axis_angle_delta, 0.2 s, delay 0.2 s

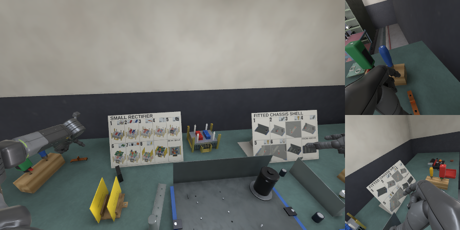R 533 -251 381, 54 55 -64, 71 -70 0, 54, tips 15 0 124, 15 94 125, 6 44 74, -10 40 66, -21 39 59. L 342 775 126, 32 23 -92, 59 -81 1, 72, tips 15 12 123, 15 -106 124, 7 -44 74, -10 -40 66, -22 -39 60. Base. Head 24 31. Camera 65 30 657, 79 36 -51, 41 -91 0

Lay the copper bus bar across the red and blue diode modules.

right position: 0.0 0.0 0.0; rotation: 0.90 0.39 -0.17 0.1; gripper: 5.5; thumb: 0.0 0.0 0.0; middle: 0.0 0.0 0.0; ring: 0.0 0.0 -0.1; little: 0.0 0.0 0.0
left position: 0.0 0.6 -7.3; rotation: 0.59 -0.40 -0.70 2.5; gripper: 7.2; thumb: 0.0 -0.1 0.1; index: 0.0 0.0 0.0; middle: 0.0 0.0 -0.1; ring: 0.0 0.0 0.0; little: 0.0 0.0 0.0
base: 0.0 0.0 0.0
